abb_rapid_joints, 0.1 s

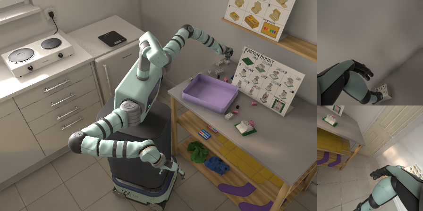R joints 105 134 -93 132 114 -58 26, 378 -419 213, 0 0 -100, 99 17 0, 81, tips 13 -10 103, 18 89 104, 3 90 105. L joints 91 103 -123 77 58 -43 115, 424 769 80, 9 25 -96, -33 -91 -27, 40, tips 13 -13 104, 18 -66 106, 3 -66 105. Torso joints 179. Base. Camera 611 -1044 1298, -29 66 -70, 93 36 -5
T_ROB_R: MoveAbsJ [105.2,134.0,-92.9,131.8,114.0,-58.0,26.4], vmax, fine, tool0;
T_ROB_R: g_MoveTo 80.6;
T_ROB_R: Set_thumb [12.7,-10.5,103.3];
T_ROB_R: Set_index [17.8,89.1,104.2];
T_ROB_R: Set_middle [3.4,89.7,105.2];
T_ROB_L: MoveAbsJ [91.1,103.3,-122.8,76.8,58.5,-42.8,115.2], vmax, fine, tool0;
T_ROB_L: g_MoveTo 40.4;
T_ROB_L: Set_thumb [12.6,-12.6,104.4];
T_ROB_L: Set_index [18.2,-65.6,105.6];
T_ROB_L: Set_middle [3.3,-65.6,105.4];
Set_torso [179.1];
Set_base [0.0,0.0,0.0];

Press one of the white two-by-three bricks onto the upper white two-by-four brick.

T_ROB_R: Set_thumb [12.6,-10.3,103.3];
T_ROB_R: Set_index [17.8,89.0,104.3];
T_ROB_R: Set_middle [3.4,89.6,105.3];
T_ROB_L: MoveAbsJ [86.1,99.3,-123.7,69.0,55.7,-35.9,117.1], vmax, fine, tool0;
T_ROB_L: g_MoveTo 40.5;
T_ROB_L: Set_thumb [12.6,-11.9,104.4];
T_ROB_L: Set_index [18.2,-65.9,105.6];
T_ROB_L: Set_middle [3.3,-65.8,105.4];
Set_base [0.1,0.1,0.0];
